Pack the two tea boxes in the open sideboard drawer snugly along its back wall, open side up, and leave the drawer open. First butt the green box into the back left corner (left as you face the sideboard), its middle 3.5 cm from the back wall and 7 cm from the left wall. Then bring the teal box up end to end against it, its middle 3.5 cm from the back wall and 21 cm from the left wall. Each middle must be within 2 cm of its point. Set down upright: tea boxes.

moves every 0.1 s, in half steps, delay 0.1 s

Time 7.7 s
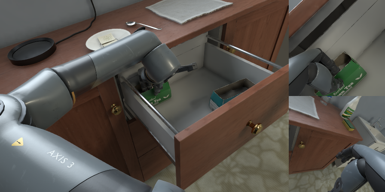C542 R608562386500600500518500598096t517487622i529606623m506607625r482607621e658536295 L496611380495599509534510407000t518462623i524446625m506447623r487450621e447544288

L488500502500492500500
L490498502
L490500500500498502500
L490500498
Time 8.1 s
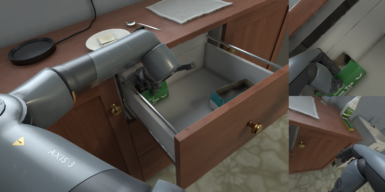C542 R608562386500600500518500598096t517487622i529606623m506607625r482607621e658536295 L494611380494599509538510408000t517463623i524447625m506448623r487451621e447544288

L500500500500500500500
hold
R500500500
hold
